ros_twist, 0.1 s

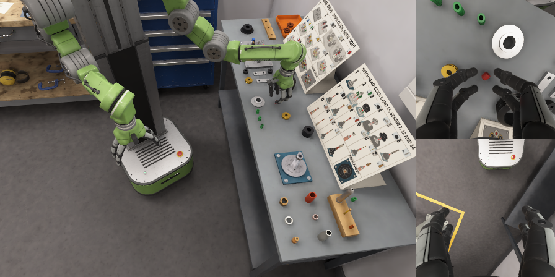R 430 -160 974, 0 0 -100, 0 100 0, 126, tips 18 -74 147, 18 74 147, -18 74 147, -18 -74 147. L 445 524 854, 0 0 -100, -99 12 0, 28, tips 19 22 147, 18 -22 146, -18 -22 146, -18 22 146. Base. Camera 950 -231 1761, -45 32 -83, 56 83 2

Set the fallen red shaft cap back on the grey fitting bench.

right_twist: {linear: {x: 0.000, y: 0.000, z: 0.000}, angular: {x: 0.00, y: 0.00, z: 0.00}}
right_gripper: {position: 0.126}
right_thumb: {thumb_x: 0.000, thumb_y: 0.000, thumb_z: 0.000}
right_index: {index_x: 0.000, index_y: 0.000, index_z: 0.000}
right_middle: {middle_x: 0.000, middle_y: 0.000, middle_z: 0.000}
right_ring: {ring_x: 0.000, ring_y: 0.000, ring_z: 0.000}
left_twist: {linear: {x: 0.031, y: 0.004, z: -0.002}, angular: {x: 0.01, y: -0.03, z: 1.76}}
left_gripper: {position: 0.028}
left_thumb: {thumb_x: 0.000, thumb_y: 0.000, thumb_z: 0.000}
left_index: {index_x: 0.000, index_y: 0.000, index_z: 0.000}
left_middle: {middle_x: 0.000, middle_y: 0.000, middle_z: 0.000}
left_ring: {ring_x: 0.000, ring_y: 0.000, ring_z: 0.000}
cmd_vel: {linear: {x: 0.000, y: 0.000}, angular: {z: 0.00}}
